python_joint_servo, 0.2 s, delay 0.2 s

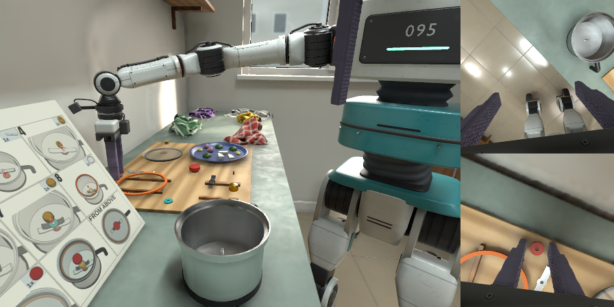R joints 76 61 -88 42 93 -76 20, 487 -627 22, 2 -2 -100, -64 -77 0, 37. L joints 109 16 -84 80 -74 104 -112, 465 45 301, 0 0 -100, 0 -100 0, 128. Torso joints 379. Base. Camera 786 82 334, -71 -62 -33, -66 75 1
right.servo_j([1.321, 1.067, -1.535, 0.726, 1.620, -1.333, 0.352])
right.gripper.move(0.037)
left.servo_j([1.899, 0.273, -1.464, 1.401, -1.285, 1.810, -1.962])
left.gripper.move(0.128)
torso.move(0.379)
base.move(0.000, 0.000, 0.000)

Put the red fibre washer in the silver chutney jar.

right.gripper.move(0.019)
